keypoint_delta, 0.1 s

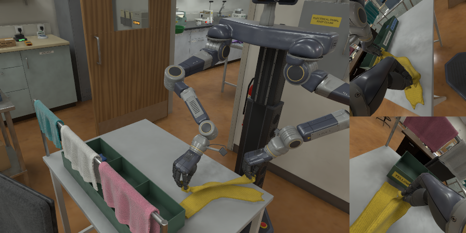R 63 708 775, -10 99 -9, -71 -13 -69, 0, tips 13 38 125, 24 47 125, 3 50 127, -13 47 122, -28 49 109. L 346 709 863, 0 100 0, 97 0 -23, 0, tips 13 -37 126, 17 -50 125, 4 -49 127, -13 -47 122, -28 -49 109. Base. Camera 794, 2 46 89, 100 -4 0

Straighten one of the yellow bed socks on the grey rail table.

R504514486501500499501500499t504526490i496488495m501492496r500500500l500500500 L504514486t504472489i502514495m501509496r500499500l500500500 B500500500
